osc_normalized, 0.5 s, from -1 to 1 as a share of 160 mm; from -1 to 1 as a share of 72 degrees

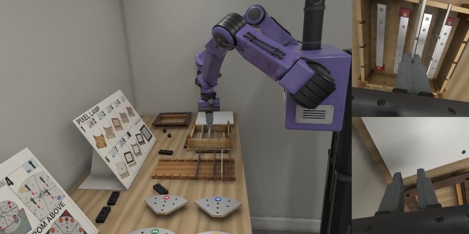R 531 -341 131, 0 0 -100, 0 100 0, 23. L 437 -49 85, 0 0 -100, 99 17 0, 2. Base. Camera 169 1060 531, 34 -88 -33, -94 -33 -8

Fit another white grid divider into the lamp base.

[0.000, 0.000, 0.000, 0.000, 0.000, 0.000, 0.51, 0.002, 0.001, -0.103, 0.000, 0.000, 0.000, 0.99, 0.000, 0.000, 0.000]
